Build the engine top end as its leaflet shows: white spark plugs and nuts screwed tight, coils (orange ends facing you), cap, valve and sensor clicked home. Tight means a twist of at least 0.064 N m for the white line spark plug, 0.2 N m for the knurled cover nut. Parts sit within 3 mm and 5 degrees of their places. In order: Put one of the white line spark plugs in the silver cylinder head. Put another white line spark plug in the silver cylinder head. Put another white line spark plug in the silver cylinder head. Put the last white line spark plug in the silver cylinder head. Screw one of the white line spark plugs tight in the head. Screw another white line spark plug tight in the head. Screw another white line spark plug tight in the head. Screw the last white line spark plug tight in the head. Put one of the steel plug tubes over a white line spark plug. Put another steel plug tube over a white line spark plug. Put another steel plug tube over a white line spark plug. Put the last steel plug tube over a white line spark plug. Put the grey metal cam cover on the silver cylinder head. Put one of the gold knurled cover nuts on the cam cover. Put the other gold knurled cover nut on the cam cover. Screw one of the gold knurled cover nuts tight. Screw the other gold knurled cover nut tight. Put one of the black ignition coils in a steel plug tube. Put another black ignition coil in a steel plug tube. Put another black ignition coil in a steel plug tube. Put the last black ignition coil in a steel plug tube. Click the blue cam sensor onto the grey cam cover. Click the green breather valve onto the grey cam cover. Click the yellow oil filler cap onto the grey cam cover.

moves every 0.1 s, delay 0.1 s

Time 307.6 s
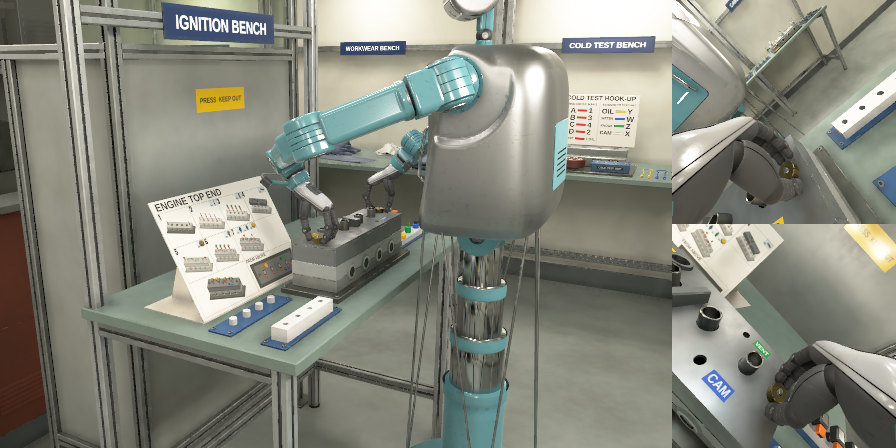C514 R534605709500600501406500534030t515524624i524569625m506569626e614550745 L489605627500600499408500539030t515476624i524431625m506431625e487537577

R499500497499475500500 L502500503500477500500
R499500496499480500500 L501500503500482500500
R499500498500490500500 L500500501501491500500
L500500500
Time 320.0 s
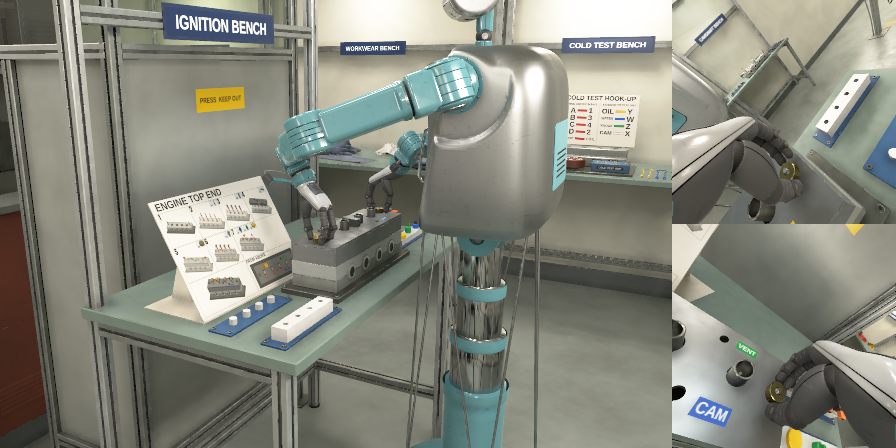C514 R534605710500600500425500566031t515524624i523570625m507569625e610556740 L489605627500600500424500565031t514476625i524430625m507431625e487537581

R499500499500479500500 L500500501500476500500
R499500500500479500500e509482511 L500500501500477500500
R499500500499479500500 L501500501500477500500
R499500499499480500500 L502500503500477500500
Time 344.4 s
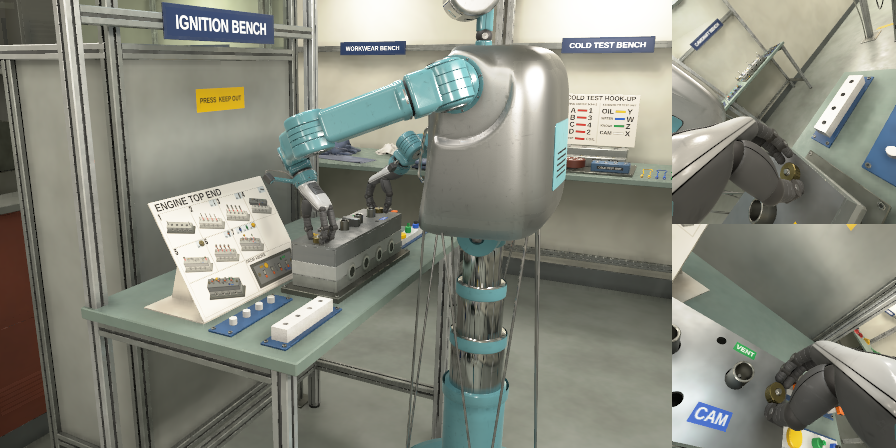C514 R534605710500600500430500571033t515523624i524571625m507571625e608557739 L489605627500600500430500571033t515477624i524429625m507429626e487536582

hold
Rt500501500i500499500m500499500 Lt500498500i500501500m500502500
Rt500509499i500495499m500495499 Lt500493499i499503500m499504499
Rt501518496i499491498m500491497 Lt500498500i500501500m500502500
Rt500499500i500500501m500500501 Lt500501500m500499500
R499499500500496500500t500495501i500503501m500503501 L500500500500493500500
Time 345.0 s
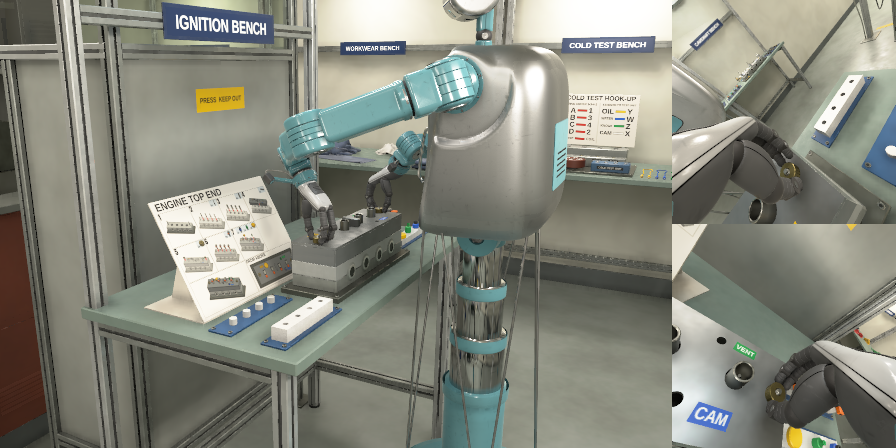C514 R534605710500600500430500571023t515529623i523566624m507566624e608557739 L489605627500600500430500571027t515474624i524431625m506433625e487536582

R498499501500488500500t500493502i501504501 L500500500500481500500
R499500500500481500500t500496501 L500500501500472500500e499501486
R500500499500479500500t500499500 L501500501500469500500
R500500499500479500500t500501500 L501500501500469500500
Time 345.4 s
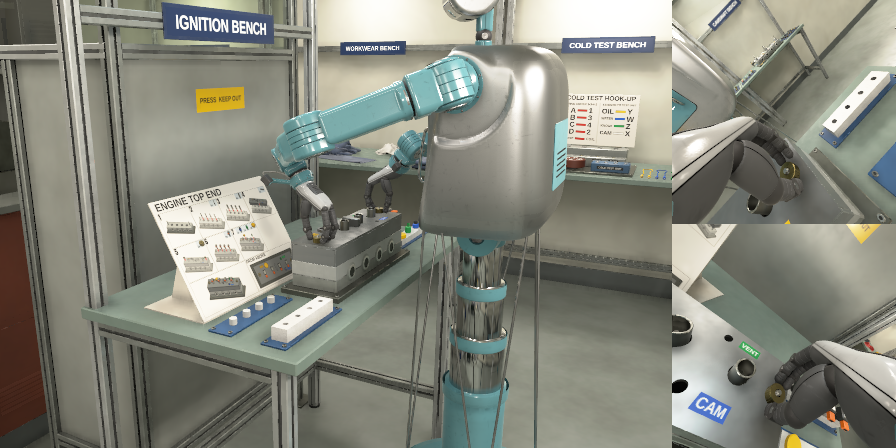C514 R534605710500600500419500559031t515523625i524569626m507569625e611555742 L489605627500600500415500552030t515476624i524431625m507431625e486537579

R499500499499480501500 L502500502500469500500
R499500500499480501500t500501500 L501500503500476500500
R500500500500480500500e507483509 L500500502501488499500
R500501499500479500500
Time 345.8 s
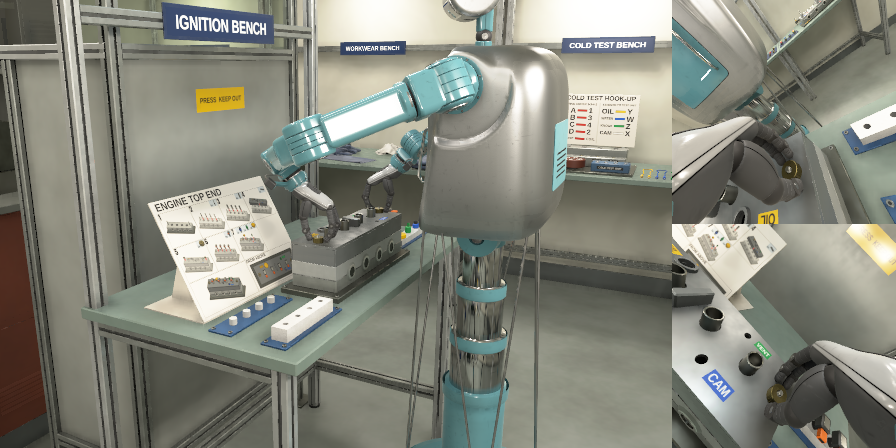C514 R533605709500600500405500532031t515524625i524570626m507569625e615549746 L490605628500600499401500512030t515476624i524431625m507430625e487538571

R499500497500479500500 L500500500500500500500
R499500497499484500500
hold
hold
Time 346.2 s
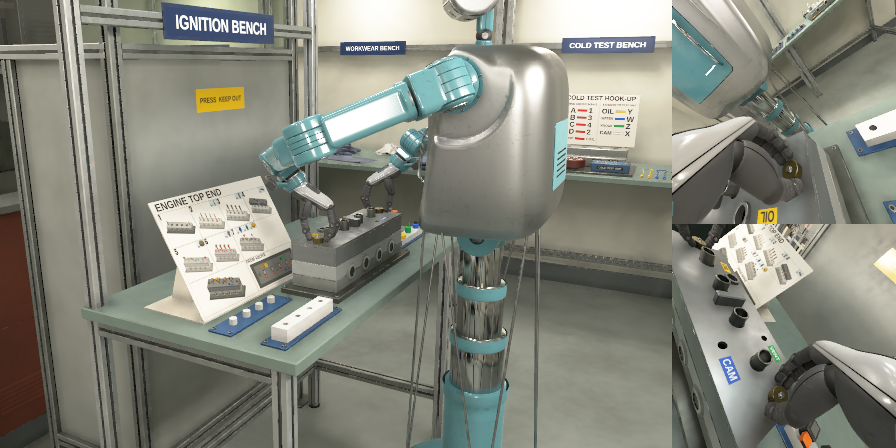C514 R533605708500600500400500504030t515524625i524570626m507569625e617543748 L490605628500600500400500509030t515476624i524431625m507430625e487538571

R500500500500500500500
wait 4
R501500500
hold
hold
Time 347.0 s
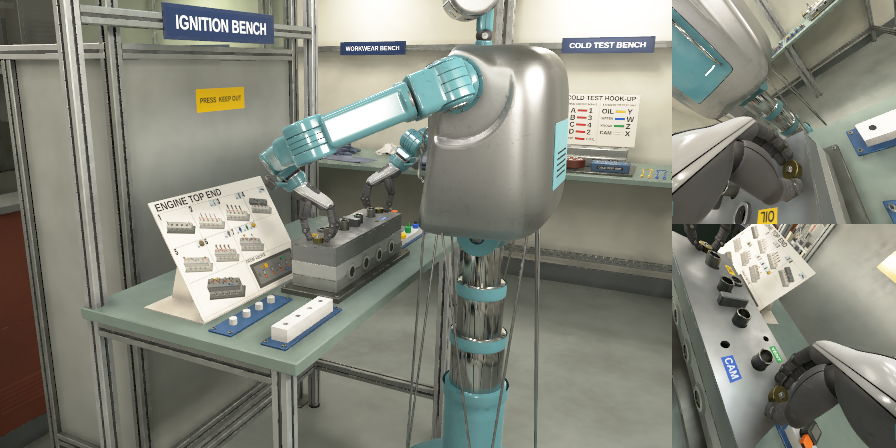C514 R533605708500600500400500503030t515524624i524570626m507569625e617543749 L490605628500600500400500510030t515476624i524431625m507430625e487538571

hold
Rt500505500i500494500m500495500 Lt500496500i500505500m500505500
hold
Rt500505500i500494500m500495500 Lt500496500i500505500m500505500
Rt500500499i500494500m500495500 Lt500501500i500505500m500505500
Ri500494500m500500499 Li500505500m500505500
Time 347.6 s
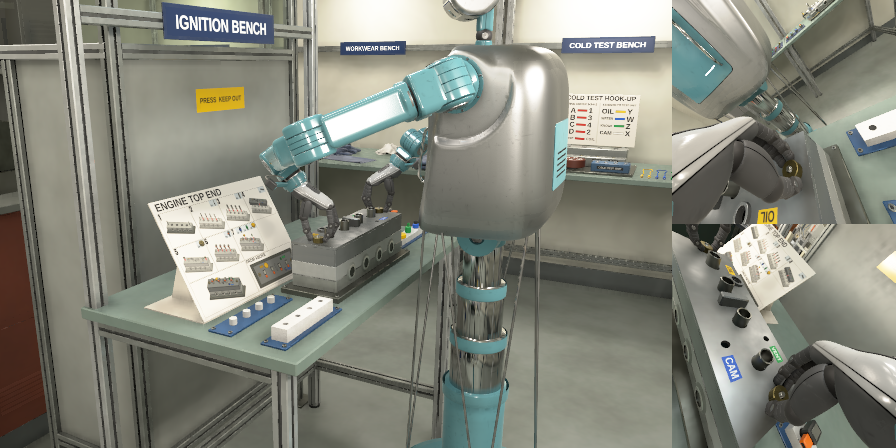C514 R533605708500600500400500503023t515527625i524564626m507565625e617543749 L490605628500600500400500510023t515473624i524435625m507435625e487538571

Ri500494500m500501500 Lt499500500i500501500m500501500
Ri499497500m500499500 Lt500490498i499504499m500504498
Rt501510498i499496498m500494498 Lt501480495i498508497m499508496
Rt501518496i498493497m499490497 Lt502475492i498511496m499512495
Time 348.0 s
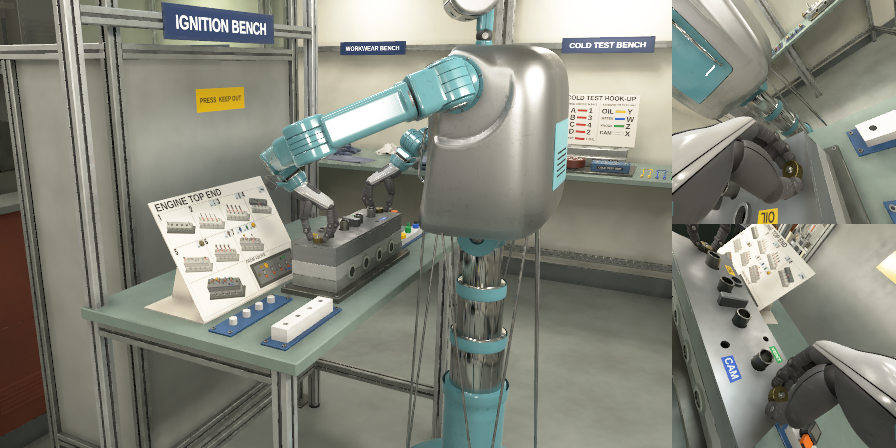C514 R533605708500600500400500503021t515526624i524559626m507565626e617543749 L490605628500600500400500510020t515472624i524438626m507437626e487538571

Rt501516496m499492497 Li498511496m499512495
Rt501517496i498492497m499491497 Lt502476492i498513496m500513495
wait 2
R500500501t501518494i498492497m500490496
Rt501520493i498490496m500489495
R500500501500503500500t501522492i498489496m500488495 L500501500500507500500
R500500501500509500500 L500501500500520500500
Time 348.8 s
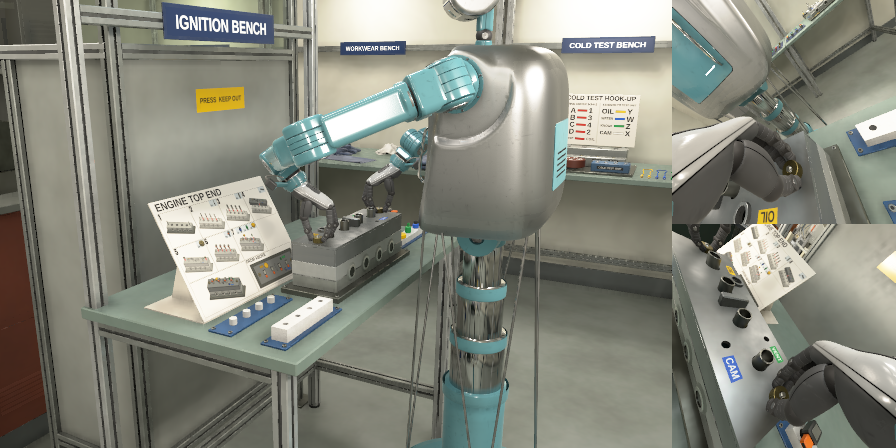C514 R533605708500600500400500503017t516529624i523558625m506564625e617543749 L490605628500600500400500509018t515471624i525439625m507438626e487538571

R500500501500513500500t500521493 L500501500500530500500
R500500502501514500500t500518494i498492496m500489495 L500501500500533500500e498495523
R500500502501511500500t501520494i498491497m500488495 L500501499500526500500
Rt502521493m499487495 L500501499500513500500t494476491m499509495
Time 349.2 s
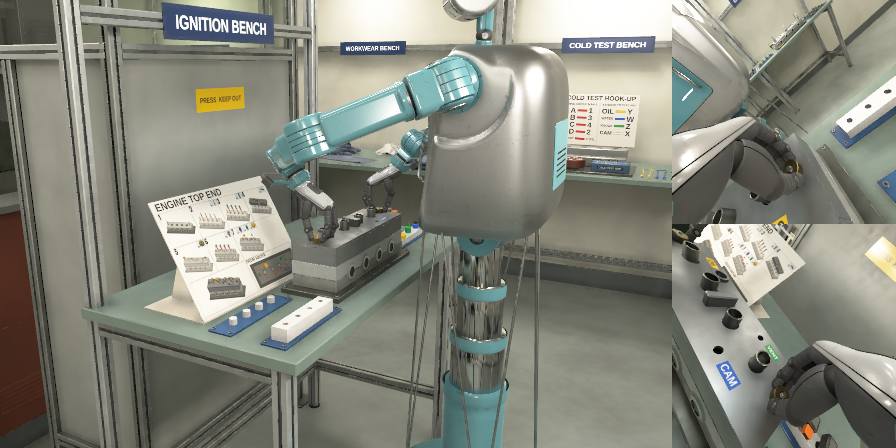C514 R533605708500600500402500518016t514530624i524557625m506564625e616546747 L490605628500600500411500545017t521471624i524439626m507440625e487537578

Rt503522492i498489496m499485494 L500501499499504500500
Rt503523492i498489496m499484494
Lt491476491m500508496
R500500503500503500500 L500500499500503500500
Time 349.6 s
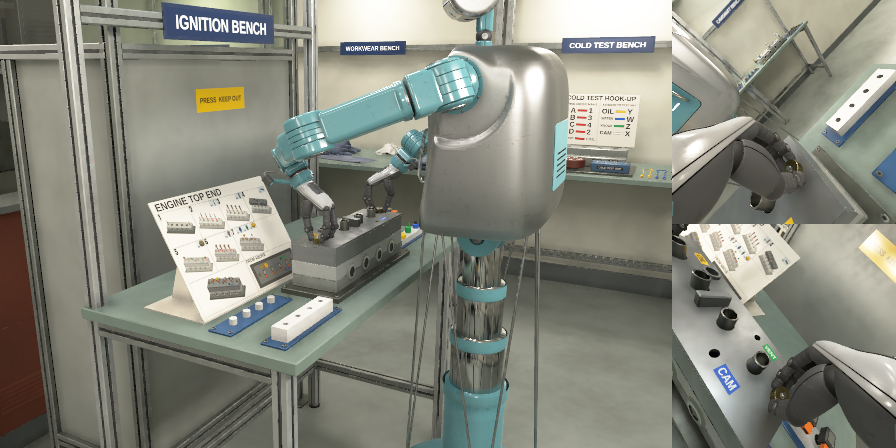C514 R533605708500600500403500523015t514530624i524556625m507564625e616547746 L490605628500600500416500555016t523471624i524438626m506441625e486537580

R500500503500507500500 L499500498500506500500t489476491
R501500504500509499500 L499501498500509500500
R501500505501510499500t505523492 L498501498500510500500
R501500505501508500500 L499501498500508500500t488476491i498512495
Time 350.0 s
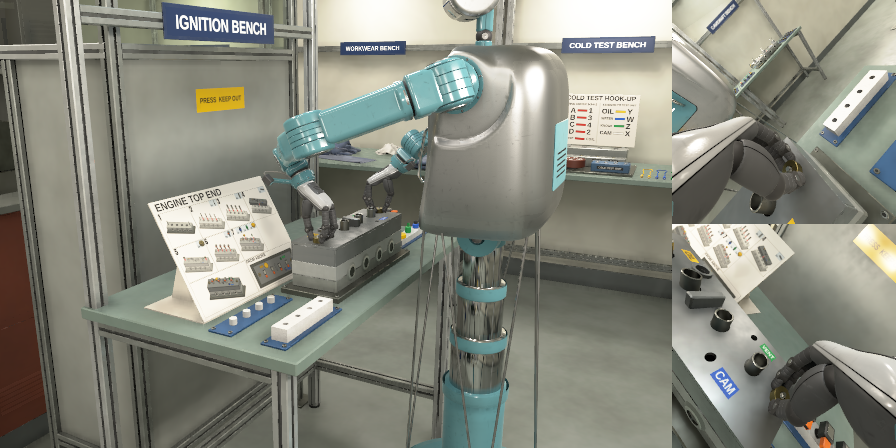C514 R533605708500600499405500530015t513530624i524556625m507564626e615549746 L490605627500600500421500561016t522471624i524438626m505440625e486536581

hold
hold
R502500506501505499500 L500501499499501501500t487477491i498509497
R502500507501509499500
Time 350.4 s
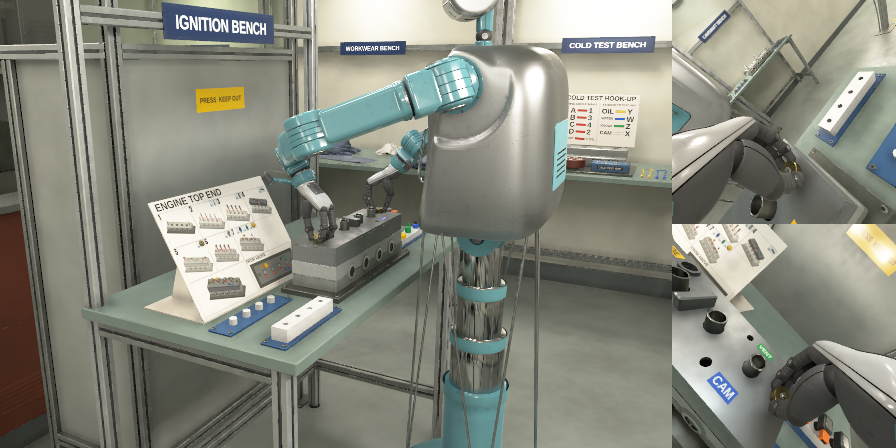C514 R533605708499600499407500536015t513530624i525555625m508564626e614550745 L490605627501600501425500566016t521470624i524440625m505439625e486536582

R502500507501511499500t507523492i497491497m498483493
R503500508501510500500e497501499 L500501499
R503500508501507500500
hold
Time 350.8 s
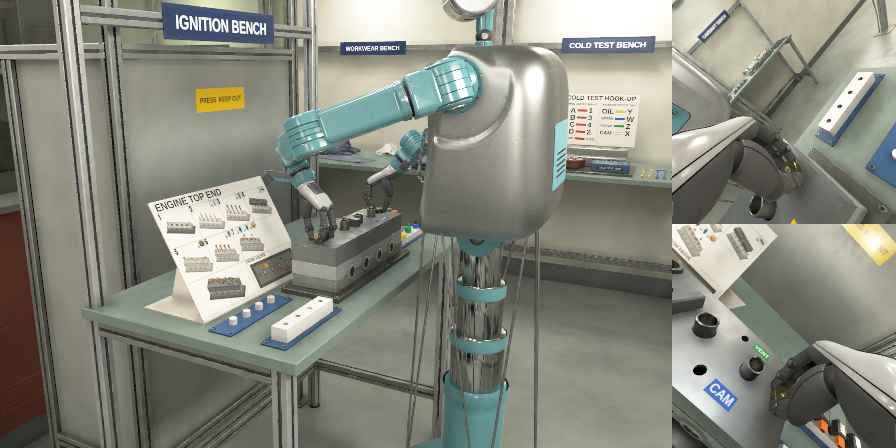C514 R533605708499600499411500546014t513531624i525555625m508564626e613552743 L489605627500600500425500566016t520470624i524440625m505439625e486536582

hold
Rt506517494i498494497m498486494 Lt496484495i498507498m501508497
Rt502506498i499498499m499495498 Lt496494498i499502499m501503499
Rt500499500i500501500m500501500 Lt500501500i500499500m500499500
Rt500499500i500501500 Lt499501500m500498500
Rt500498500i499500500m500502500 Lt499502500i500498500m500498500
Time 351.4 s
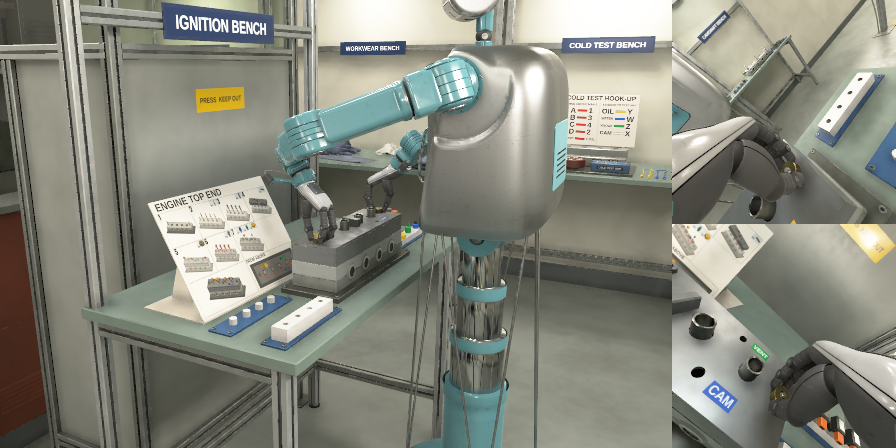C514 R533605708499600499412499548017t513530624i526557626m507566626e612552744 L489605627500600500425500566018t521471624i524439625m505438625e486536582

Rt499499500i499499499m500503500 Lt499502500i500497500m500498500
Rt499496500i498503499m500505500 Lt498505500i500493500m500495500
Rt500494500i499511499m500503499 Lt496505500m501494500
Rt501495500i499511498 Lt496502500m501496500
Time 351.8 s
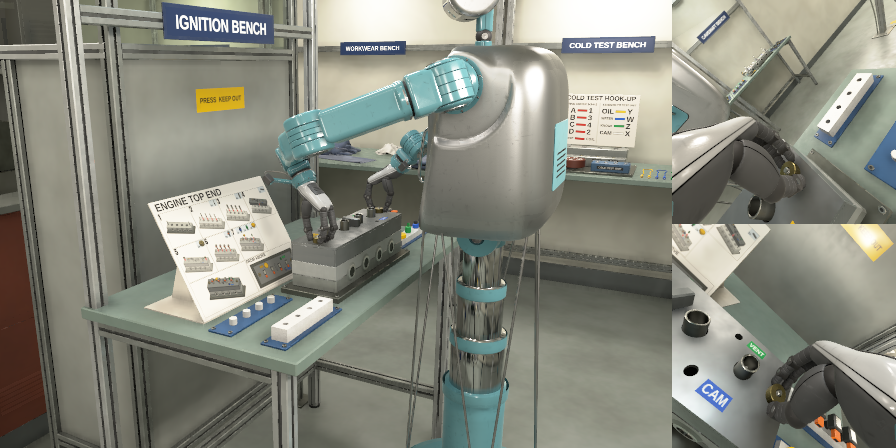C514 R533605709499600500413499549024t513526624i526562626m507568626e613552744 L489605627500600500425500566024t520474624i524436625m505434625e486536582

Rt502499500i498508499m499500499
R500500499500499500500t502502500i499501500 L500500500500497500500t498499500
R500500499500493500500 L500500500500482500500
R500500499500487500500 L501500501500467500500
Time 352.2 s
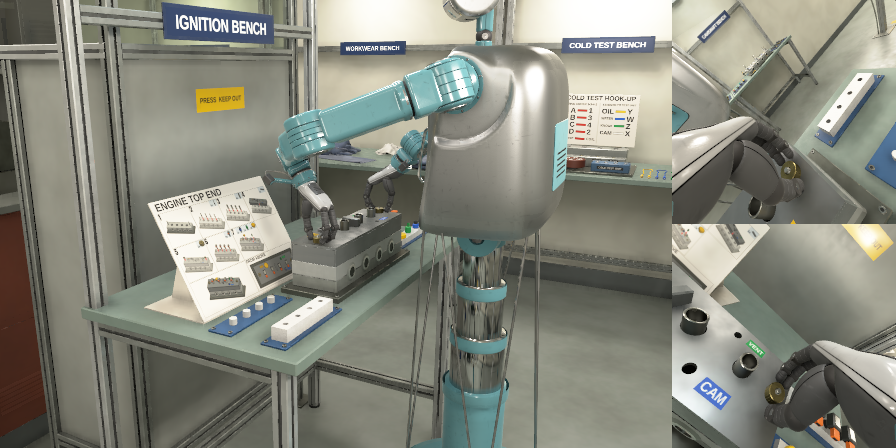C514 R534605710500600500413500549033t515523624i524572625m506570625e613551744 L490605627500600500424500565031t516476624i524431625m506430625e487536582

R500500499500484500500i500498500 L501500502500459500500e500502476
R500500499500484499500 L500500503500461500500
R499500500500484500500 L500500502500475500500
R499500500499483500500
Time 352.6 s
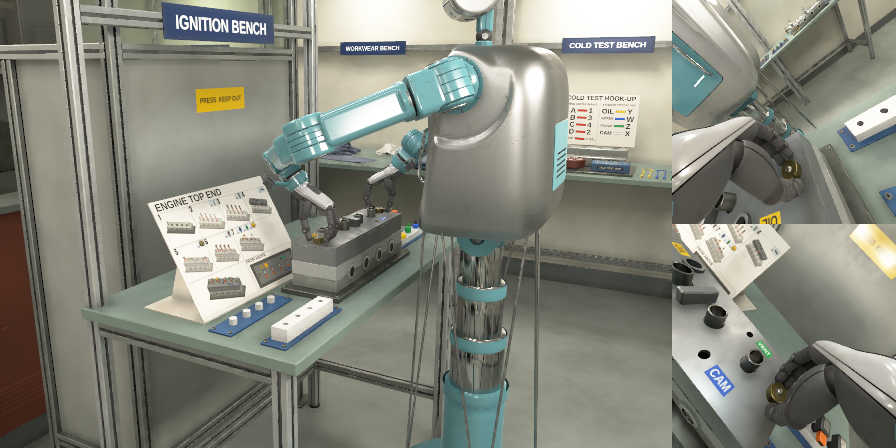C514 R534605709500600501404500529031t515524624i524569625m506570625e616547746 L490605628500600499402500518030t516476624i524431625m506430625e487538573

R500500499499483500500 L500499501501499500500
R499500498500485500500
R499500499500491500500
hold
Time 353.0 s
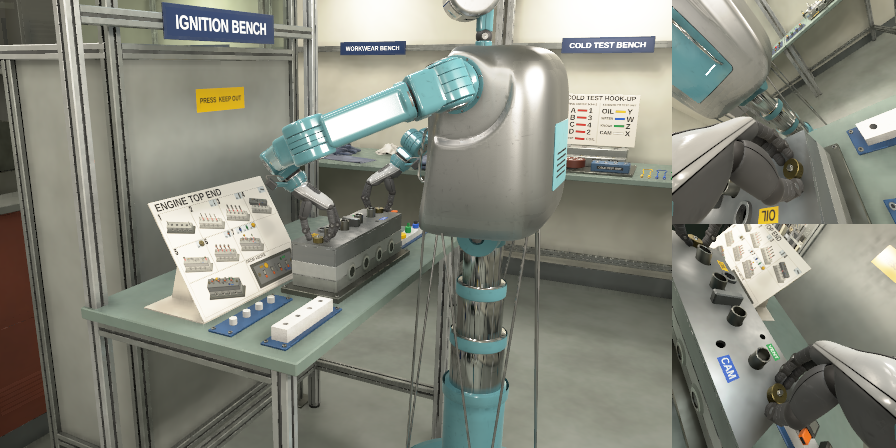C514 R533605709500600500400500505030t515524624i524569625m506570625e617543748 L490605628500600500400500510030t516476624i524431625m506430625e487538571

hold
hold
Rt500504500i500496500m500496500 Lt499496500i499504500m501505500
hold
Rm500496500 Lt500496500i500504500m500505500
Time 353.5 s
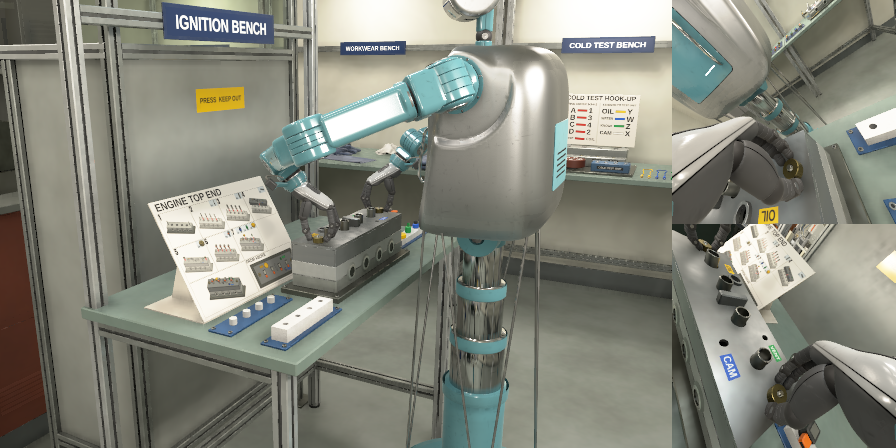C514 R533605709500600500400500503027t515526624i524567625m506568625e617543749 L490605628500600500400500510027t515474624i524433625m506433625e487538571

Rt500498500i500496500m500495500 Lt500496500i500504500m500505500
Lt500501500i500499500m500505500
Ri500496500m500495500 Lm500505500
Rt500501500i500501500m500499500 Lt500495499i500503499m500502499
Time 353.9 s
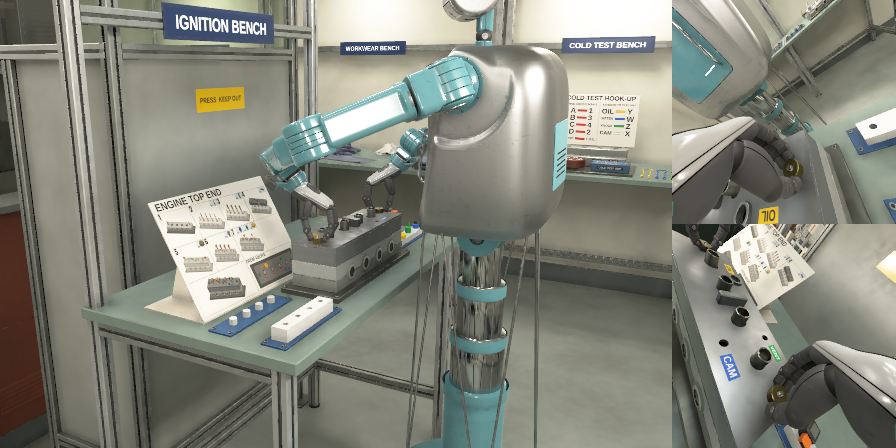C514 R533605709500600500400500503024t515525624i524563625m506563625e617543749 L490605628500600500400500510023t515474624i524435625m507438626e487538571

Rt501511498i499497499m500496498 Lt501486497i499508499m499506497
Rt502521494i498492497m500492495
Lt501486496i499507498
Rt502517495i499491497m499491496 Lt501484495i499508497m500506497
Rm499491497 Lt501481494i498510497m500507497
Rt502517495 Li498510497
hold
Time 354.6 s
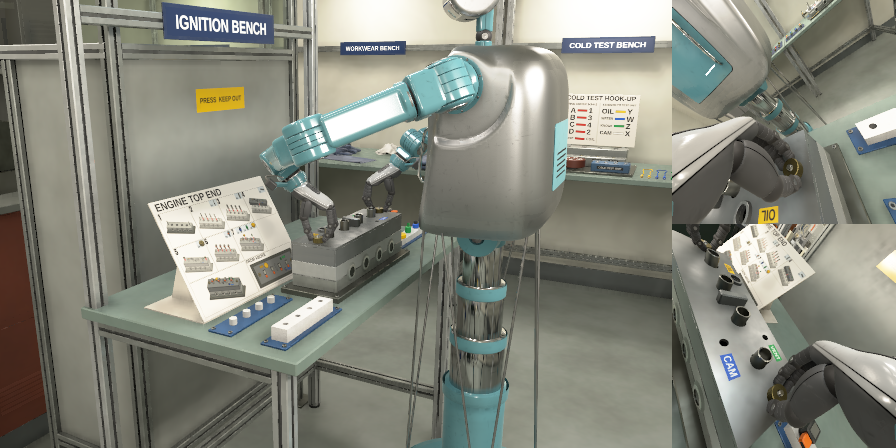C514 R533605709500600500400500503019t515528624i524562625m506562625e617543749 L490605628500600500400500510018t515471624i524436625m506440625e487538571

Lt501481494i498511497m500508497
R500500500500507500500 L501500499500503500500t502480493
R500500500500520500500 L501500499500509500500t502479493i498511496
R500500500500529500500 L501501499500513500500t501478492i498512496m500508496
R500500500500533500500t504520494i498491497m500490496e486521487 L501501499499514500500t501475491i498513496m500509496
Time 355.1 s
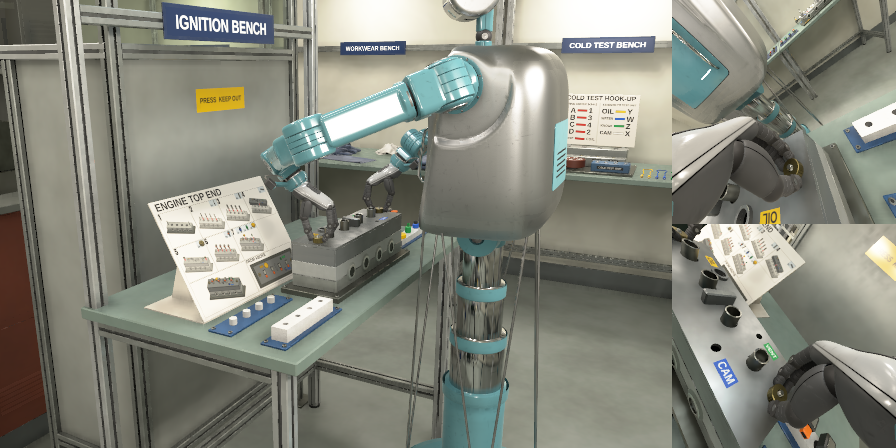C514 R533605709500600500402500521018t513528624i524561624m506562625e617545747 L490605628500600500402500518018t517471624i523436625m506441625e487538572

R500500500501527500500t506523493i498490497m500488495 L501500498499511500500t500474490i498514495
R500500501501513500500t508525492i498490497m499486494 Lt499474490
R501500501 L501500498500502500500
Ri498492497
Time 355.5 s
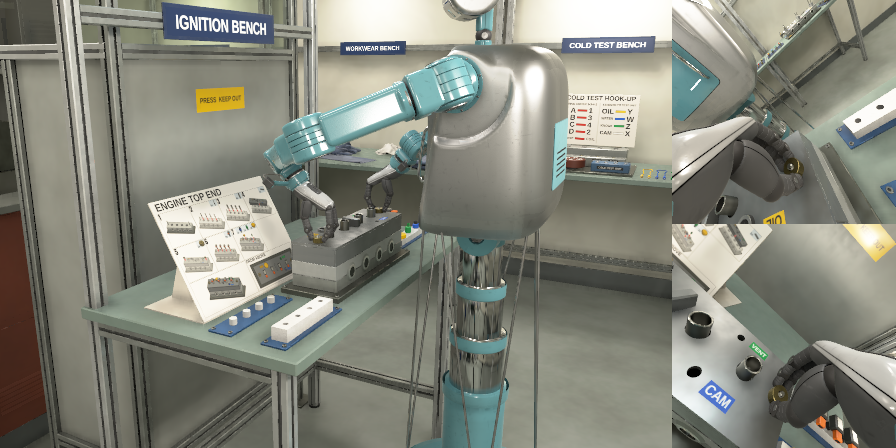C514 R533605708500600500413500549017t512529624i524559624m507563625e612552743 L490605629500600500404500529017t518471624i523436625m506441625e487537576

hold
R501500502500503500500 L500500497499503500500t497474490
R502500503500507500500t509524491 L500500496499507500500
R502500503500509499500 L500500495499509500500
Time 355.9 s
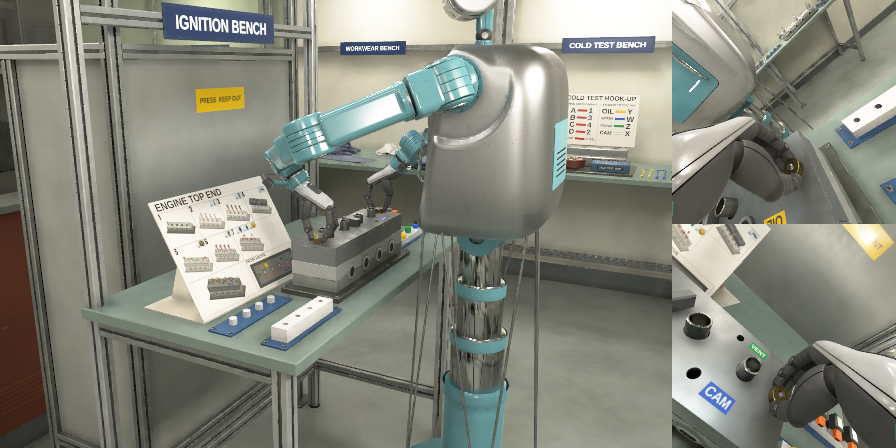C514 R533605708499600499414500551017t512529624i523559624m506563625e612552743 L490605629500600501405500532017t517471624i523436625m506442625e487537576

R503500504501510499500 L499500495499509500500
R503500504501508500500 L499500494499508500500
hold
Rt509523492i497489496
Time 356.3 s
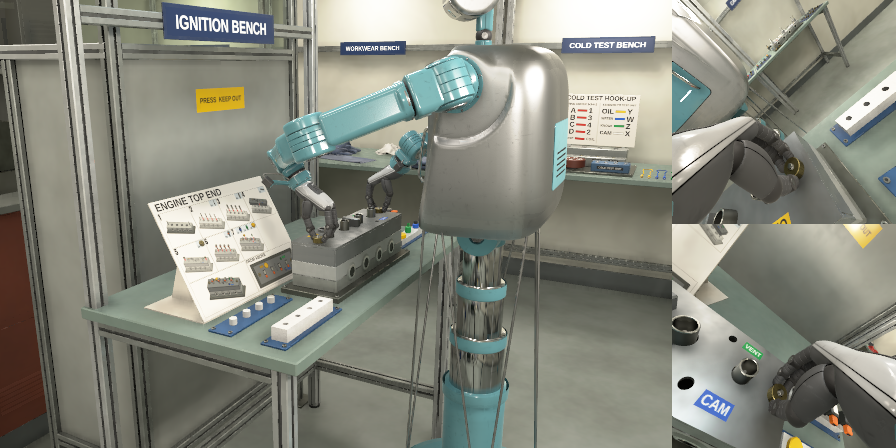C514 R534605709499600499420500560017t513530623i524561625m506563625e611555741 L490605629501600501409500542014t513469623i523436625m506443624e487537578

R501500503501501499500 Lt503477492i499515495m500505497
hold
hold
L498500493499504501500
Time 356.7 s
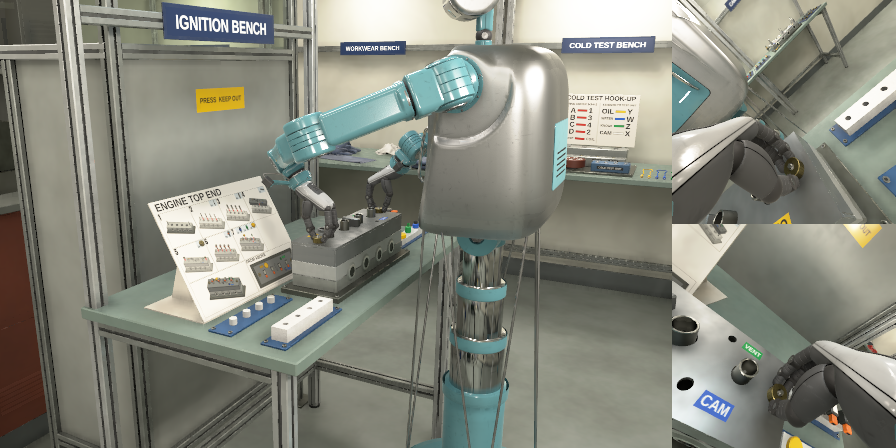C514 R533605709499600500420500560017t513530623i524561625m506562625e611555741 L490605629501600501410500543014t513469623i524437625m506443624e487537578

L498500493499508501500
L497500492498510500500
L496500492498510500500
Lt504476491i497512496m500507496
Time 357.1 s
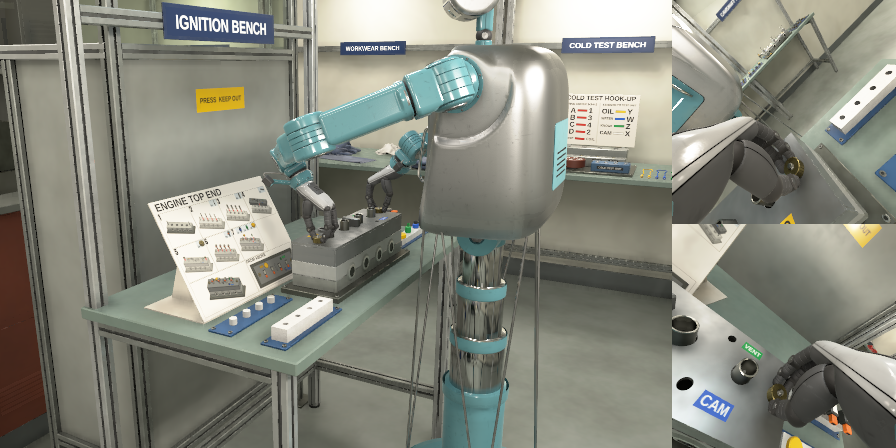C514 R534605709499600500420500560017t513530623i524561625m505562625e610555741 L490605629501600501414500552014t514469623i524437625m505444624e487537579

L496500491498503501500
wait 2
Rt505512497i498494498m500493497 Lt501487496i500507498m501503498
Rt499500500i500499500m500499500 Lt500501500i501500500m501500500
Rt500499500i500501500m500501500 Li500499500m500499500
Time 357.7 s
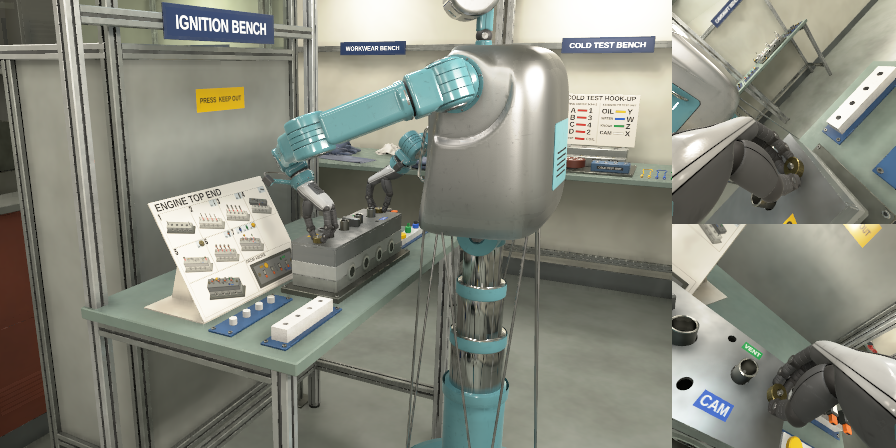C514 R534605709499600500420500560017t514530624i524561625m505562625e610555741 L490605629501600501416500555015t515469623i523436625m505444624e487537580

Rt500499500i500501500m500502500 Lt500501500i499498500m500498500
Rt500499500i499501500m500503500 L496500492t500501500i499498500m500497500
Rt500498499i499502499m500504500 Lt500502500i500497500m500496500
R500500498t501496500i499504500m500505500 Lt500505500i501497500m501488501
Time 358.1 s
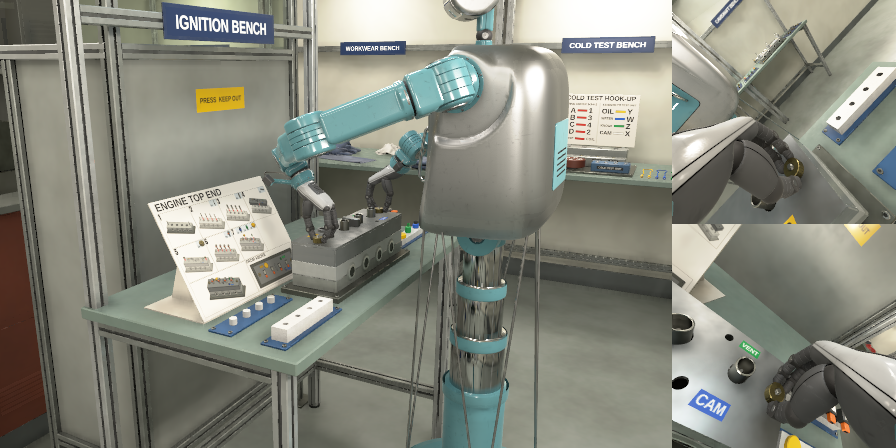C514 R534605710500600500421500561022t514527624i525564625m505564625e611555741 L490605628500600501417500555019t515472624i523434625m504443624e487537580

Ri500505500 Lm502486501
Rt501499501m501503500 Lt501503500m502488501
Lt501500500m502496500
R500500500500494500500 L501500501500495500500m501502500
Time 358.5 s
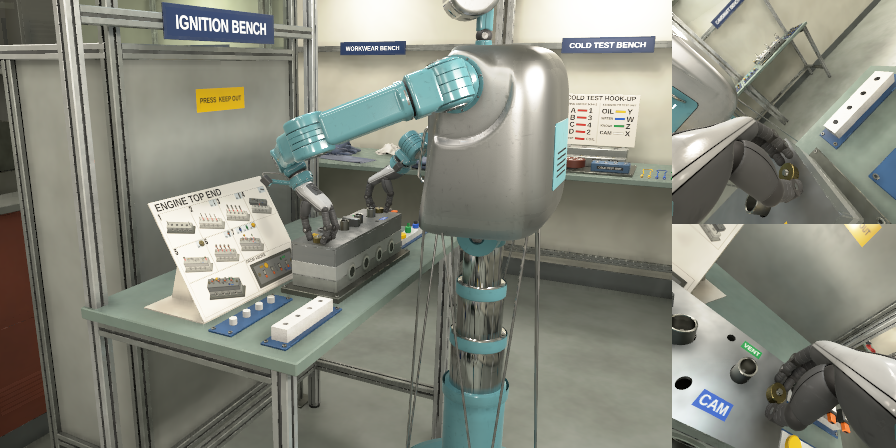C514 R534605709500600500421500561030t514523624i524569625m506569625e611555741 L489605626500600500417500555032t515477624i524431625m506429625e487537579

R499500499500483500500 L501500500500486500500
R499500499500474500500 L501500500500480500500
R500500500500472500500 L501500501500479500500e499499486
R500500499499472500500 L501500502501478500500
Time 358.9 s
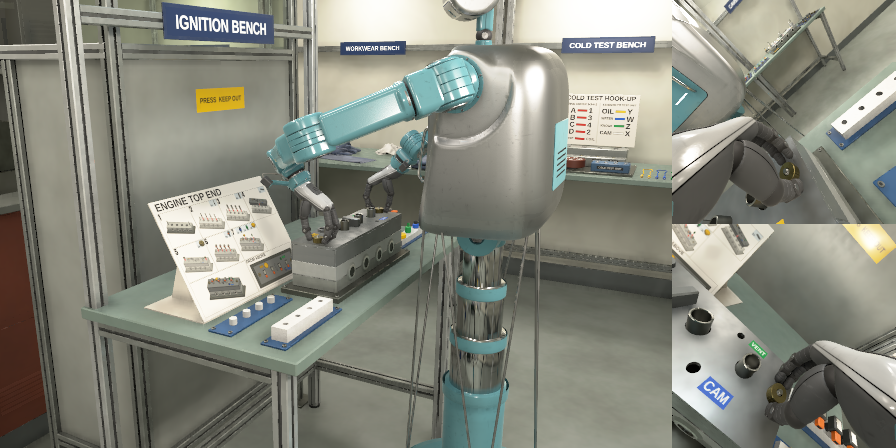C514 R534605709500600501409500542030t515524624i524570625m506569625e614551744 L489605627500600499408500540031t515476624i524431625m507430625e487538577

R499500498499472500500e507479511 L500500503501478500500
R499500498500478500500 L500500503500483500500
R500500499500489500500 L500500502500492500500
hold
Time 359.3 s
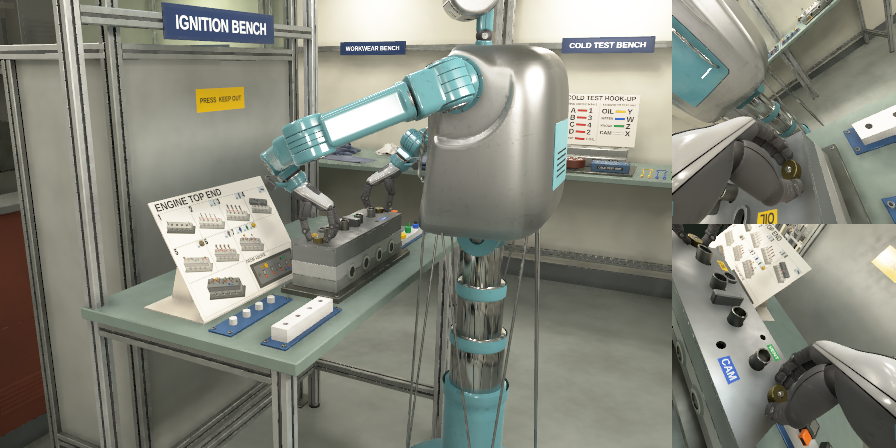C514 R533605708500600501400500505030t515524624i524570625m506569625e617543748 L490605628500600500401500511031t515476624i524431625m507431625e487538571

hold
hold
Rt500506500i500496500m500495500 Lt500497500i500505500m500504500
hold
Rt500506500i500496500m500495500 Lt500497500i500505500m500504500
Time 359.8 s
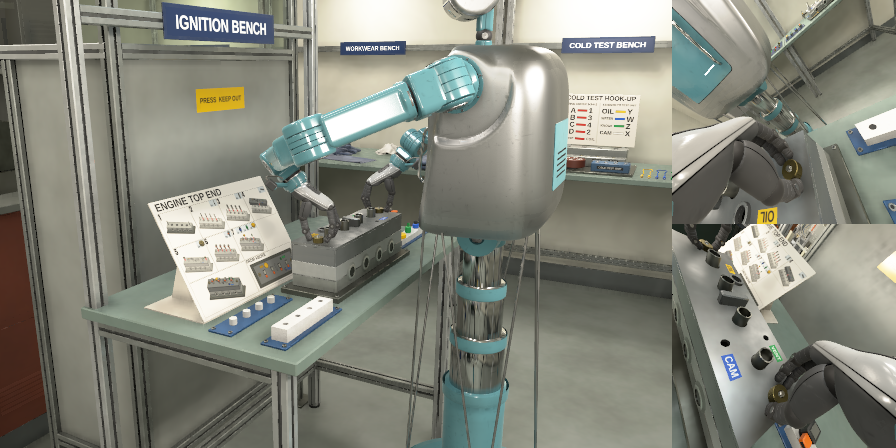C514 R533605708500600500400500503029t515525624i524569625m506568625e617543749 L490605628500600500400500510029t515476624i524432625m507431625e487538571

Rt501500500i500496500m500495500 Lt500497500i500505500m500504500
R499500500i500496500m500500499 Lt500502500i500505500m500504500
Rt500500499i500496500m500500499 Li500501500m500504501
R500500500i500495500 Lt500499500i500502499m499500500
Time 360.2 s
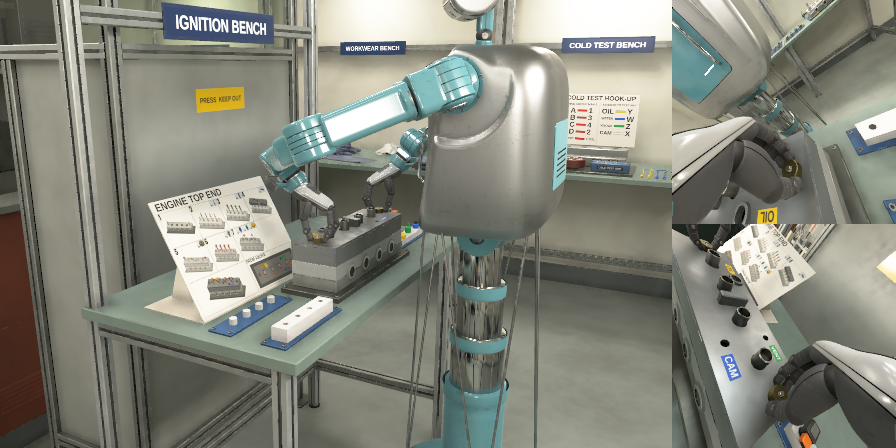C514 R533605708500600500400500503023t515526625i524564625m507564626e617543749 L490605628500600500400500510022t516474624i524437626m507436625e487538571

Rt500503499i499500500 Lt500489498i499506498m499504498
Rt501512497i499496498m500495498 Lt501479495i498511497m499508496
Rt502521494i498492497m499491497 Lt501482495
Rt502521494i498491497m499491497 Lt502482495i498511497m500508497
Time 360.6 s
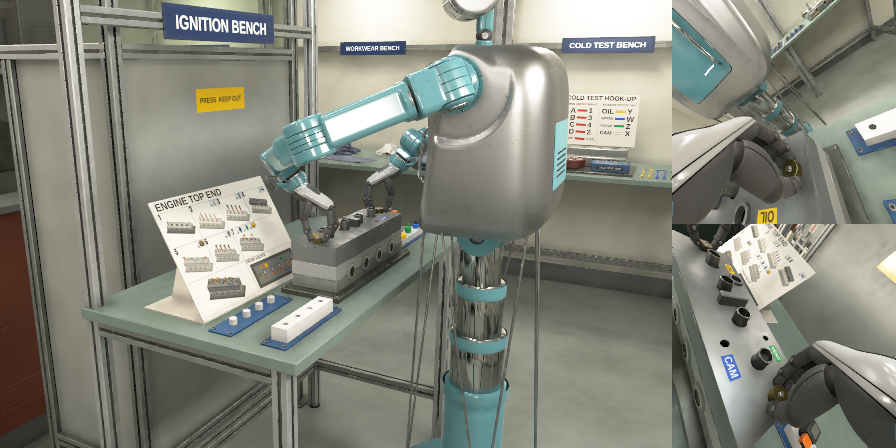C514 R533605708500600500400500503020t515528624i524562625m507564625e617543749 L490605628500600500400500510018t515472624i524438625m506438625e487538571

R499500500500507500500 L500500500500507500500
R499500500500519500500 L500499500500520500500i498511496
R499500501500528500500t503521494i499490497m500491497 L500499500500530500500t501481494i498512496m500508497
R499500502500531500500t504519494i499492497 L500500500500533500500t500478492i498513495m500509496
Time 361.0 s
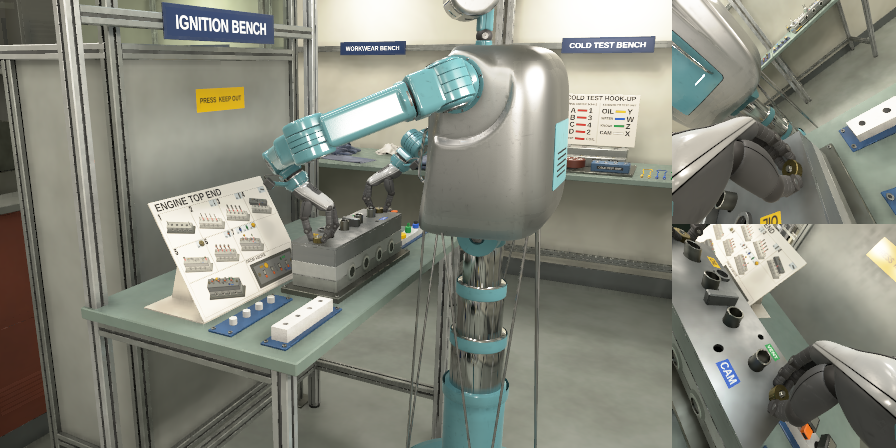C514 R533605708500600500402500520018t513529624i523561625m506564625e616545747 L490605628500600500404500528018t518472624i524439626m506439625e487538574

R499499502500525500500t504519494 L500500500500526500500t498475491i497514495m500510496
R499499502500513500500t505521493i498492497m500489495 L500499500499513500500t496475491i497515495
Rt506524491i498491497m499487494 Lt494475491i497515494
Rt507525491 Lt493475491
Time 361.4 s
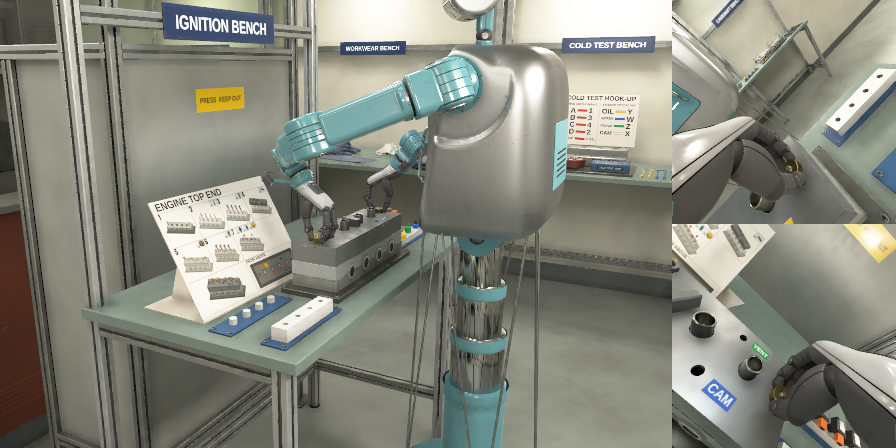C514 R533605708500600499412501547017t513530624i524559624m507564625e613552743 L490605628500600500416500555017t522471624i523438626m506441624e487537580

R500500502501500500500
L500500500t491475491m500508496
hold
R500500503500502500500 L500500499500503500500
R501499503500506500500 L499500499500507500500t490475490
R501499504501509500500 L499500499500509500500
